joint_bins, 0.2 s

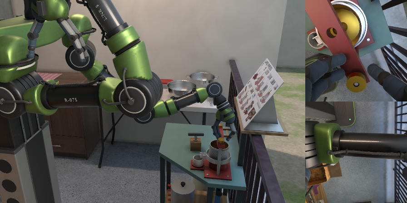R joints 6 91 122 4 108 -3, 237 -244 1569, 0 0 -100, 100 0 0, 126, tips 0 -75 146, 12 74 147, -12 74 147. L joints 18 37 74 28 -82 137, 708 363 1026, 0 0 -100, 88 -48 0, 30, tips 0 25 145, 12 -23 147, -12 -23 146. Torso joints 699. Base. Camera 631 -930 1762, -19 90 -40, 98 20 -1

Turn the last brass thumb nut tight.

129 128 128 128 128 127 255 128 128 128 128 128 128 128 128 128 122 113 154 124 121 138 63 128 128 128 128 128 128 128 128 128 128 128 128 128
